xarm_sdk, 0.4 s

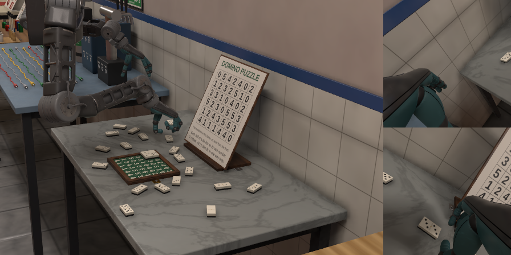R 383 -112 39, 2 -1 -100, 100 6 2, 18, tips 17 24 107, 17 71 108, 7 43 74, -10 40 66. L 295 353 155, 0 0 -100, -100 0 0, 96, tips 15 12 123, 21 -106 124, 4 -106 125, -13 -107 122. Camera 166 -2021 755, 15 93 -34, 99 -15 2
right.set_servo_cartesian([383.3, -112.2, 38.7, 178.8, 0.4, 93.6])
right.set_gripper_position(163)
right.move_thumb(16.8, 23.7, 106.6)
right.move_index(17.1, 70.6, 107.8)
right.move_middle(6.5, 43.5, 73.8)
right.move_ring(-10.1, 40.3, 65.9)
left.set_servo_cartesian([295.4, 352.7, 154.9, -180.0, 0.1, -90.0])
left.set_gripper_position(850)
left.move_thumb(15.0, 12.0, 123.1)
left.move_index(21.1, -105.7, 124.2)
left.move_middle(4.0, -106.2, 125.3)
left.move_ring(-12.6, -106.9, 121.5)

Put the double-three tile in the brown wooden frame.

right.set_servo_cartesian([394.7, -92.8, 19.2, 180.4, 0.4, 91.6])
right.move_thumb(17.0, 22.8, 106.2)
right.move_index(16.5, 71.0, 108.0)
right.move_middle(6.5, 43.5, 73.9)
right.move_ring(-10.1, 40.2, 65.5)
left.set_servo_cartesian([295.3, 352.2, 154.7, -180.0, 0.0, -89.9])
